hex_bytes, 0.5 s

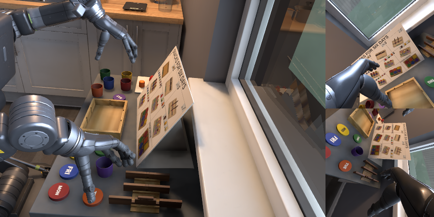R -85 459 381, 37 90 -23, 39 8 92, 96, tips 15 -12 123, 21 106 124, 4 106 125, -13 107 122, -28 104 102. L -129 360 804, 0 100 0, -100 0 -5, 96, tips 15 12 123, 21 -106 124, 4 -106 125, -13 -107 122, -28 -104 102. Base. Camera 641, 5 56 82, 100 -8 0

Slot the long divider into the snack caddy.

8DD95A79D7C3B83A17000800800800800800800800800800800800800800800800800800800800800800000800800800800800800800800800800800800800800800800800800
